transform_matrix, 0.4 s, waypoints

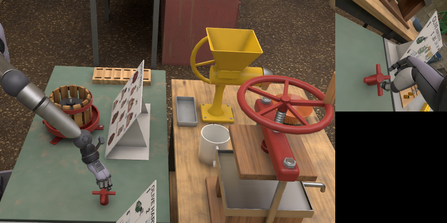R 442 -599 94, -1 0 -100, 51 -86 0, 21, tips 13 16 105, 13 64 105, 5 36 61, -9 34 55. Base. Camera 333 -1617 1225, 25 76 -60, 96 -27 6
matrix: 0.861 0.509 -0.010 0.442 0.509 -0.861 -0.001 -0.599 -0.008 -0.004 -1.000 0.094; gripper: 0.021; thumb: 0.013 0.016 0.105; index: 0.013 0.064 0.105; middle: 0.005 0.036 0.061; ring: -0.009 0.034 0.055
base: 0.000 0.000 0.000

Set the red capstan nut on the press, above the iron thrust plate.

matrix: 0.858 0.513 0.001 0.443 0.513 -0.858 -0.001 -0.598 0.000 0.001 -1.000 0.088; gripper: 0.030; thumb: 0.012 0.010 0.105; index: 0.013 0.069 0.106; middle: 0.005 0.036 0.062; ring: -0.009 0.034 0.056
